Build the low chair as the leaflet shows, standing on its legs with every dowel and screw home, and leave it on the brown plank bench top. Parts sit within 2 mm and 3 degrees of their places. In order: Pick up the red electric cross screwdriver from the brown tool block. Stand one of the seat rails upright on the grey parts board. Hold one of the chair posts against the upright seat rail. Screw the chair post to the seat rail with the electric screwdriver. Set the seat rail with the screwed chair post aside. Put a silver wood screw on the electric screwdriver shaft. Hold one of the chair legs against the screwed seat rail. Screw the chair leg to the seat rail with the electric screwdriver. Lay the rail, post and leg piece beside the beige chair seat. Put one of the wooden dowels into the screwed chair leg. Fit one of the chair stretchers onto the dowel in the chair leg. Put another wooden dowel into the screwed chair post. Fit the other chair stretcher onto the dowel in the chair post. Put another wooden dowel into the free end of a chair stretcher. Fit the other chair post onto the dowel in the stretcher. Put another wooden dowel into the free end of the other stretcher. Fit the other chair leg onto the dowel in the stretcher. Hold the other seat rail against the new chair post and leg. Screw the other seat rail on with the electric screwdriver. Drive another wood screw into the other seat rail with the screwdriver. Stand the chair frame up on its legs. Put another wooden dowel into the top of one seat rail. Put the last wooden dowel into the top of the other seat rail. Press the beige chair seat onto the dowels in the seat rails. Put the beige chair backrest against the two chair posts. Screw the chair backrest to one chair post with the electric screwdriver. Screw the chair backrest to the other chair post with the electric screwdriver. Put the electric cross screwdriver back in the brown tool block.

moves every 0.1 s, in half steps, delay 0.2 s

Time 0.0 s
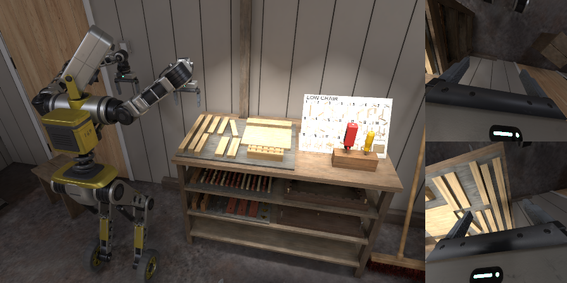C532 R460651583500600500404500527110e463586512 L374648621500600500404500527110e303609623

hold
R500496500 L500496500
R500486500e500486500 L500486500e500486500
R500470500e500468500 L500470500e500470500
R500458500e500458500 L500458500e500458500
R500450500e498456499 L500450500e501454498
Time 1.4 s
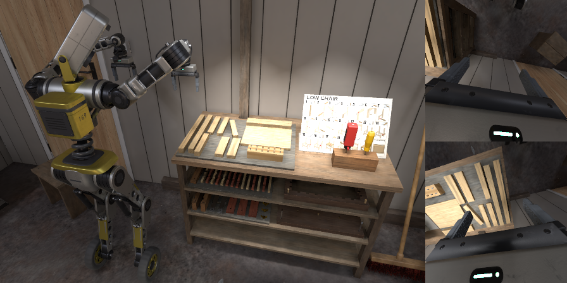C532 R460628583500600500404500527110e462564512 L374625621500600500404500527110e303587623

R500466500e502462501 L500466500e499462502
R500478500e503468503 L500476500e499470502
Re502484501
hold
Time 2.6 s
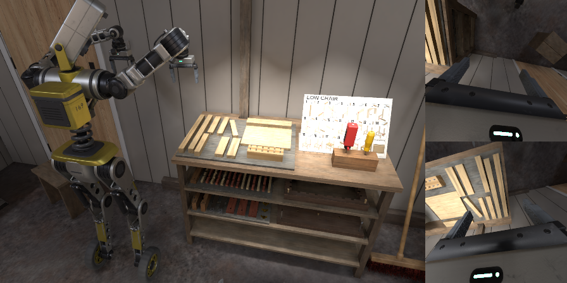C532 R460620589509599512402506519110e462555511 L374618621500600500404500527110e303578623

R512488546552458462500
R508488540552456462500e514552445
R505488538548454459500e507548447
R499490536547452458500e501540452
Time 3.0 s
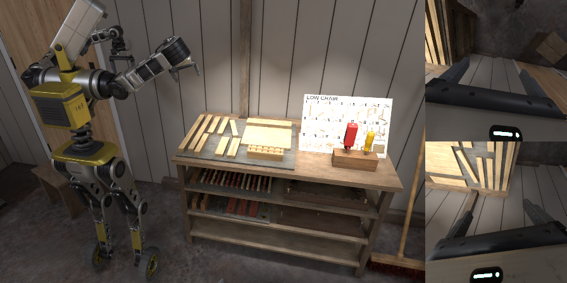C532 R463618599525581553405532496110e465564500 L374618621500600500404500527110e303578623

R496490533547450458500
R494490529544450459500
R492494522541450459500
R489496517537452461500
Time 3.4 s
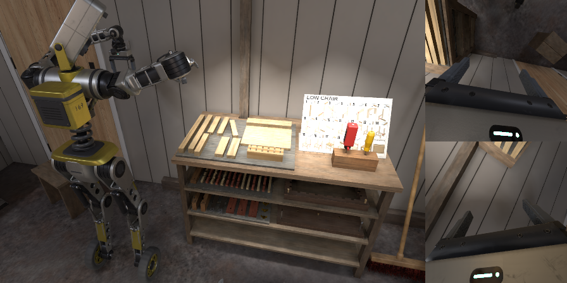C532 R462615606519549585425564480110e465573490 L374618621500600500404500527110e303578623

R486498514535454464500
R488500511529458467500
R488502508521464471500
R488502506520468472500
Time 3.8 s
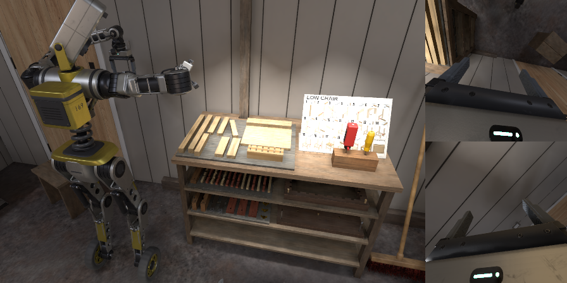C532 R459615609496522598454586479110e466588485 L374618621500600500404500527110e303578623

R488502506521466471500e506554505
R485502506525456463500e509542518 Le500500500
R481502505530450457465
R477504502529446454500
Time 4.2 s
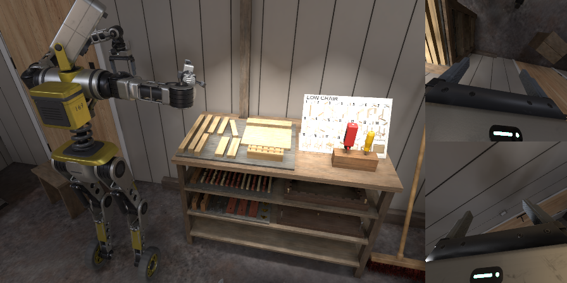C532 R456615611472509596482597485110e468599487 L374618621500600500404500527110e303578623

R478506498525446453469
R478508495522448451500
R478510492522446451500
R479512491520446450500
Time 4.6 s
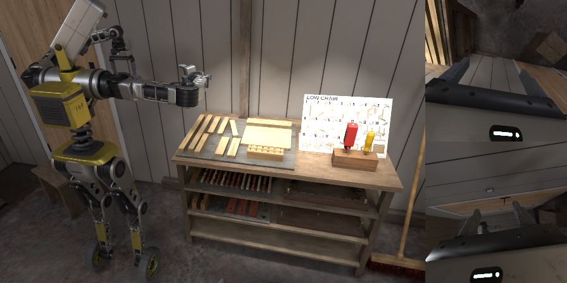C532 R452616611439508579521598506070e472600497 L374618621500600500404500527110e303578623

R480512489520446447500
R483512489517446444500
R484514487514448445500
R489514486513450443500
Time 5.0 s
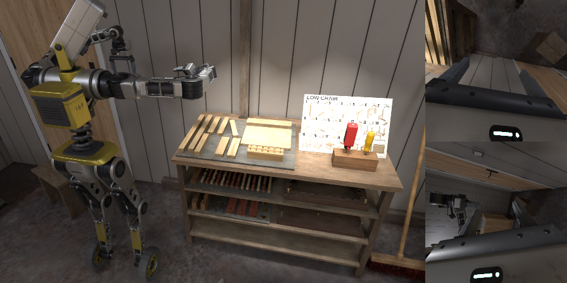C532 R448619608419528551549580535070e476597510 L374618621500600500404500527110e303578623

R491514485512450440500
R493512484511450439500
R494512485510452441500
R497510485508454439500e496468533
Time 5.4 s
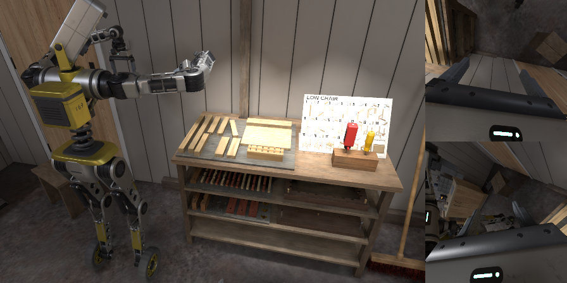C532 R445622605425561524560549563070e476593521 L374618621500600500404500527110e303578623

R498508483505454437500e495466532
R501502483505456437500
R503500484503456436500
R503498487502458437500
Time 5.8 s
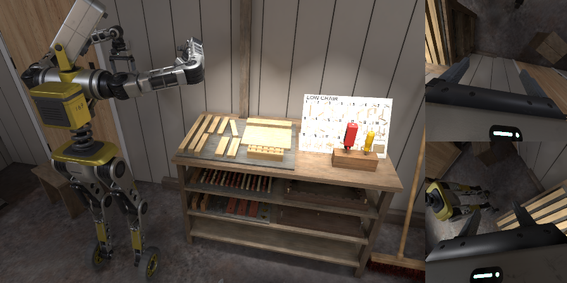C532 R445624601456590506550519585070e476587527 L374618621500600500404500527110e303578623

R501494493501464444500
R496494502500476459500
R492496506499486476500
R493500505
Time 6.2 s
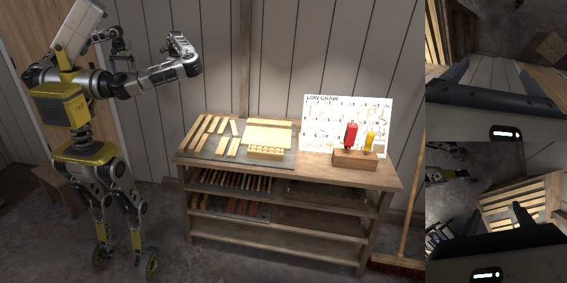C532 R445623600496600500529501596070e474582534 L374618621500600500404500527110e303578623

R497500500500500497500
R500500500
hold
B500500499
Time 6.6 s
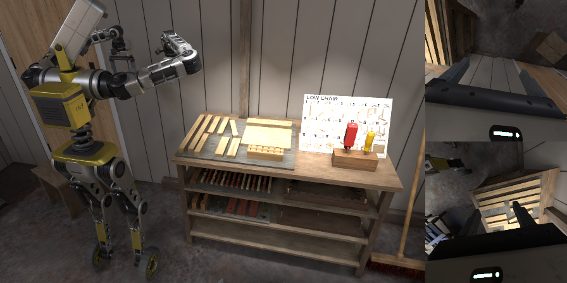C532 R444623600501600500527500596070e473580536 L374618621500600500404500527110e303578623

B499500495
B497500489
B495500482
B494500474
R501500498 B492500467
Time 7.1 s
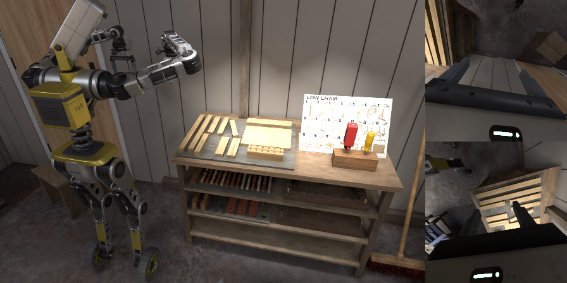C532 R446623597500600500529500596070e473580530 L376618620500600500404500529110e306578623

B491500461
R500500497 L501498498 B489501455
R500500497 B488501449
L501500498 B486501443
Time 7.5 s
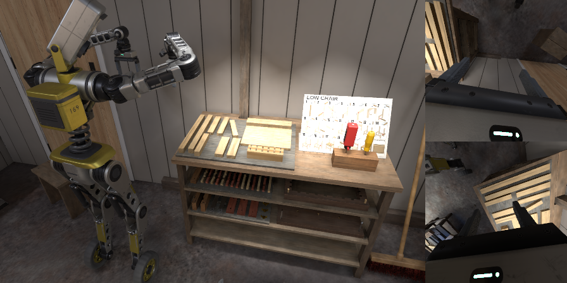C532 R452623582500600500539500592070e472581511 L385618612500600500408500539110e317578623

B485501438
B484501434
B483501430
R500500500 B483501426
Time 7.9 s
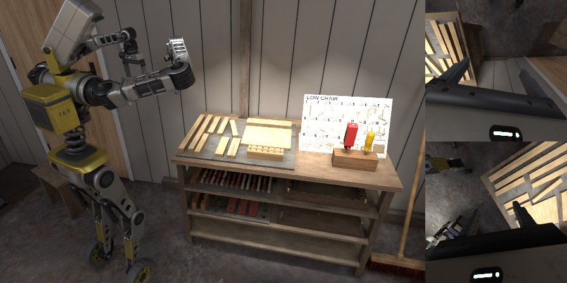C532 R459623556500600500555500583070e464581481 L398618598500600500417500555110e334578620

B482501423
B481501421
B481501420
B480502419
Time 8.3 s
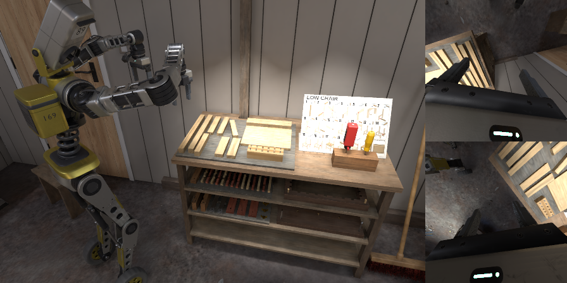C532 R460623522500600500573500568070e448581447 L411618576500600500432500573110e354578613

R500500500 L500500500 B480502418
B480502417
B481501418
B481501420
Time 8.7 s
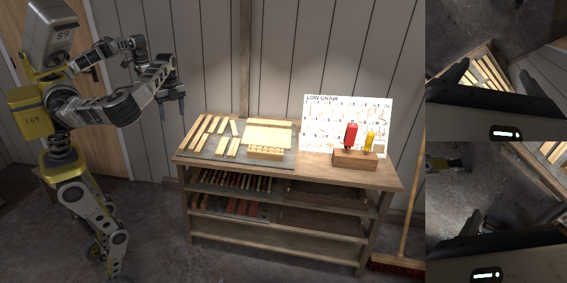C532 R452623485500600500588500548070e422581415 L418618550500600500452500588110e372578600

B482501422
B482502425
B483501428
B483501432
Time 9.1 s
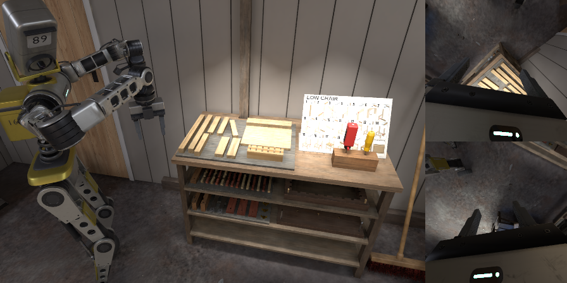C532 R436623452500600500597500525070e390581393 L419618523500600500475500597110e387578583

B484501436
B486501440
B488501446
R502500501 L502500501 B489500452
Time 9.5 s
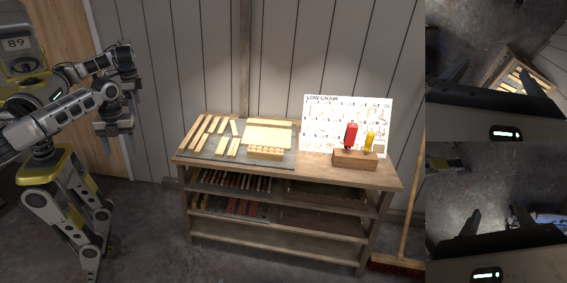C532 R416623428500600500600500504070e360581380 L414618502500600500496500600110e395578567

B490500458
B491500464
R502500501 B492500470
B494500477
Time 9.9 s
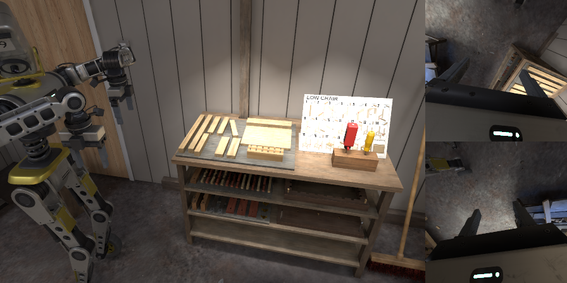C532 R400623414500600500599500490070e339581375 L409618487500600500510500599110e399578556

R502500501 L502500501 B496500484
B498500491
R502500501 L500500503 B501500497
B505500500
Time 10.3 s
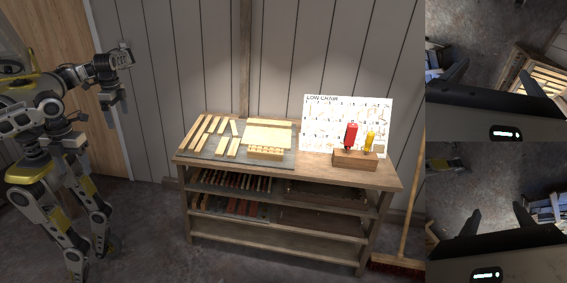C532 R393623409500600500599500484070e331581374 L406618481500600500516500599110e400578552

B510500500
L503502500 B516500499
B521500498
B527500498
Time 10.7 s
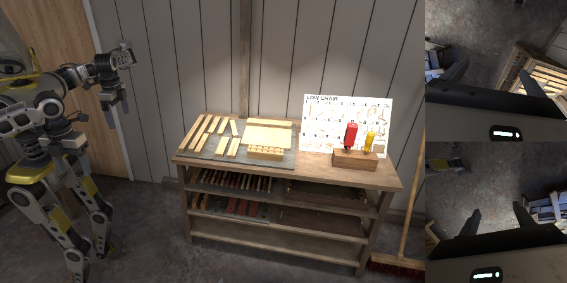C532 R395623409500600500599500483070e335581373 L408618481500600500517500599110e404578551

B532500498
B537500497
B541500496
B546500496
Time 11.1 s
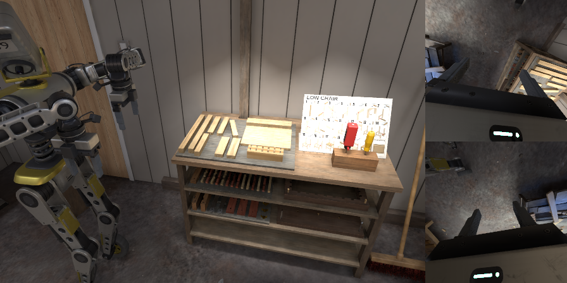C532 R407623406500600500598500483070e348581370 L421618478500600500517500599110e418578548

B550500496
B554500496
B557500496
B561500495
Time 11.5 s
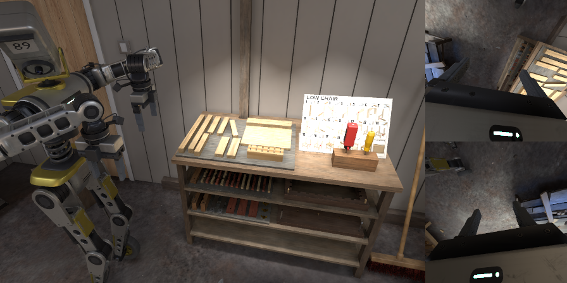C532 R427623401500600500598500481070e368581366 L441618473500600500518500598110e440578543

B564499495
B566499495
B568500495
B570500494
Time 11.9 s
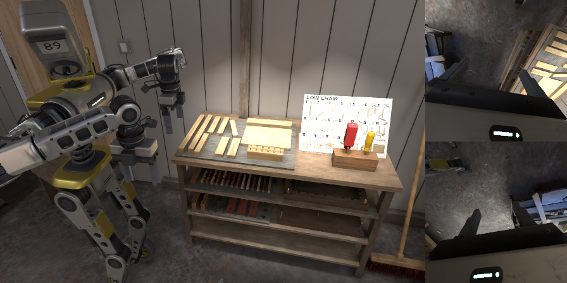C532 R453623395500600500598500480070e393581360 L468618467500600500520500598110e468578536

B571500494
B572500494
B572499495
B572499495
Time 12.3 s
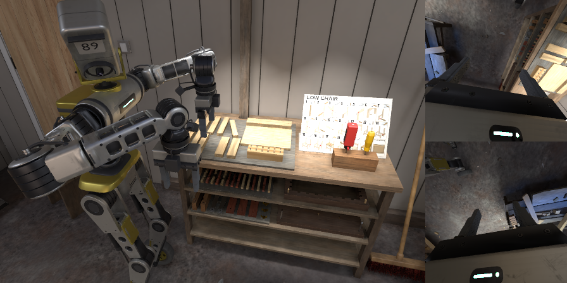C532 R482623387500600500598500478070e422581354 L498618459500600500522500598110e500578528

B572500494
B571500494
L500500500 B570500495
B568500495
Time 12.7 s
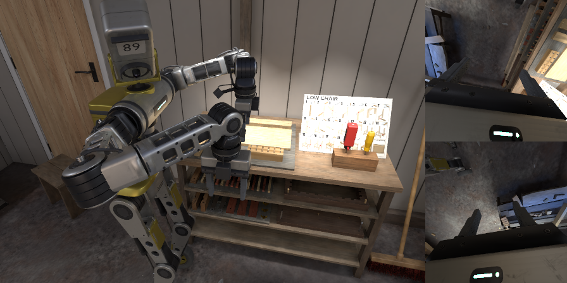C532 R511623378500600500597500477070e451581346 L529618450500600500523500597110e532578519

B566499495
B564499495
B561500495
B557500495
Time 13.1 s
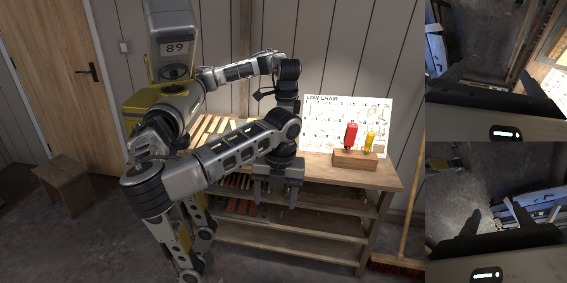C532 R539623370500600500597500475070e478581339 L558618441500600500525500597110e562578510

B553500496
B550500496
B546500496
B541500497
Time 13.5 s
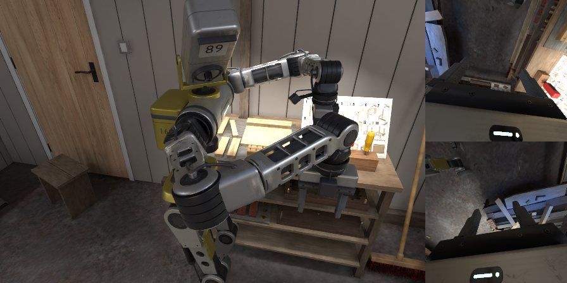C532 R562623362500600500596500474070e499581332 L582618433500600500526500597110e585578503

B536500497
B531500498
B526500498
B521500498
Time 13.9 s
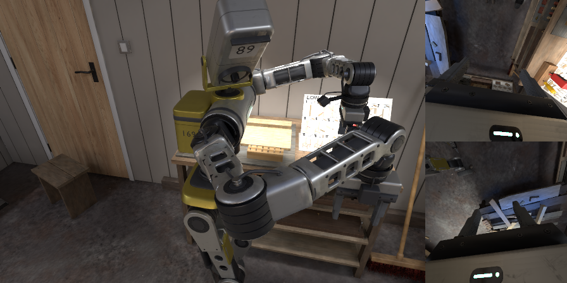C532 R578623357500600500596500473070e514581328 L599618427500600500527500596110e602578497

B516500499
B510500499
B504500500
B501500508
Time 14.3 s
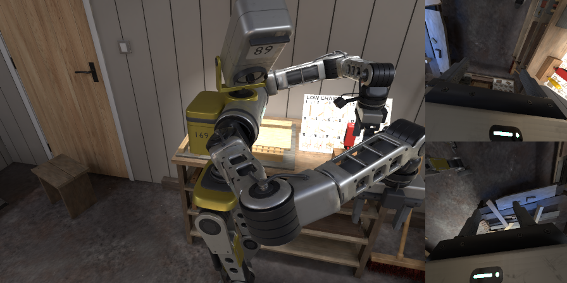C532 R586623354500600500596500472070e521581326 L607618425500600500528500596110e609578495

B500500523
R503500503 B500500540
L502500504 B500500553
B500500559
